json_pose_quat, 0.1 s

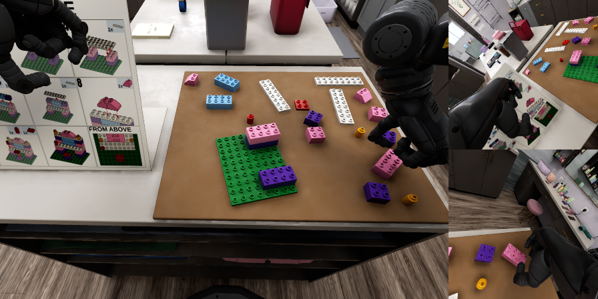R 419 -308 52, 1 0 -100, -68 -73 0, 21, tips 16 22 106, 17 72 108, 6 43 74, -9 40 66, -22 39 60. L 409 221 222, 1 0 -100, -94 34 0, 21, tips 16 -22 107, 17 -72 108, 7 -44 74, -10 -41 66, -21 -39 59. Base. Head 2 42. Camera 168 3 388, 60 3 -80, 3 -100 -1
{"right": {"position": [0.419, -0.308, 0.052], "rotation": [0.001, -0.930, 0.367, -0.003], "gripper": 0.021, "thumb": [0.016, 0.022, 0.106], "index": [0.017, 0.072, 0.108], "middle": [0.006, 0.043, 0.074], "ring": [-0.009, 0.040, 0.066], "little": [-0.022, 0.039, 0.060]}, "left": {"position": [0.409, 0.221, 0.222], "rotation": [0.003, -0.576, 0.817, -0.001], "gripper": 0.021, "thumb": [0.016, -0.022, 0.107], "index": [0.017, -0.072, 0.108], "middle": [0.007, -0.044, 0.074], "ring": [-0.010, -0.041, 0.066], "little": [-0.021, -0.039, 0.059]}, "base": [0.000, 0.000, 0.000], "head": [0.034, 0.734]}

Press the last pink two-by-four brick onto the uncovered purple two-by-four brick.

{"right": {"position": [0.418, -0.315, 0.045], "rotation": [0.001, -0.918, 0.398, -0.002], "index": [0.016, 0.072, 0.108], "ring": [-0.009, 0.041, 0.066], "little": [-0.021, 0.039, 0.060]}, "left": {"position": [0.409, 0.222, 0.222], "thumb": [0.017, -0.022, 0.107]}, "base": [0.000, 0.000, 0.001], "head": [0.035, 0.734]}
